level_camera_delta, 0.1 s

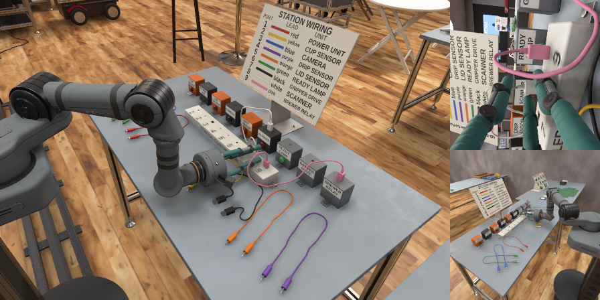R 96 629 780, 82 12 56, 35 67 -66, 34. Base. Camera 694, 0 62 78, 100 0 0

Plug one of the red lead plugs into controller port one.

R485494491 B500500500
